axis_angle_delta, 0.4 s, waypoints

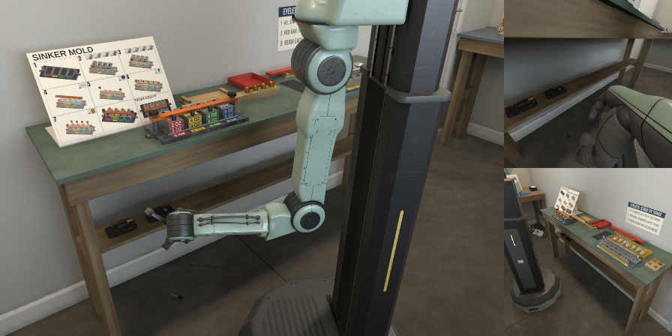R 481 -127 590, 43 -29 -86, -55 -84 0, 17, tips 23 31 129, 23 81 130, 8 53 90, -13 48 80. Base. Camera 336 900 1420, -9 -87 -49, -99 11 -1

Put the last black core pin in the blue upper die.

position: 0.0 0.0 -9.7; gripper: 1.8; thumb: 0.0 0.0 0.0; index: 0.0 -0.1 0.0; middle: 0.0 0.0 0.0; ring: 0.0 0.0 0.0
base: 0.0 0.0 0.0
